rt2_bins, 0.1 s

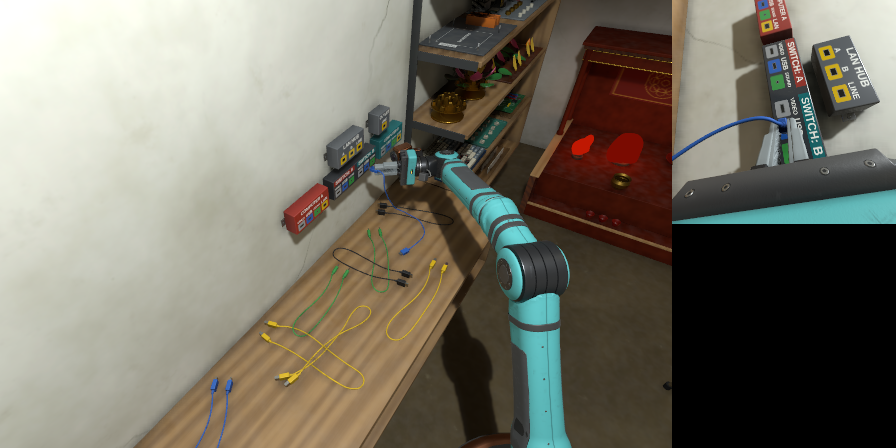R 881 -416 255, 71 70 0, 0 0 100, 11. Camera 213 449 1037, 52 -51 -68, -73 -68 -6

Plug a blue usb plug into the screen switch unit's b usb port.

0 130 128 128 128 128 128 255
